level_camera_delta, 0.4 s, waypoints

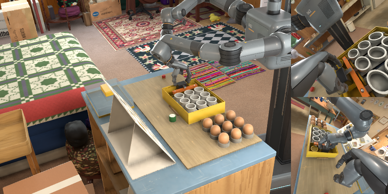R 66 741 1681, 0 100 0, -29 0 -96, 9, tips 17 29 123, 25 64 125, 6 44 75, -13 40 66. L 117 828 1517, -1 100 0, -92 0 -40, 55, tips 17 -10 124, 27 -82 125, 6 -82 125, -14 -43 56. Base. Camera 1704, -4 51 86, 100 9 0

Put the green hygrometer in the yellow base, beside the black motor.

R500500500500500500501t500500500i500500500m500500500r500500500 L500470501500500500499t500499500i500499500m500499500r500502509
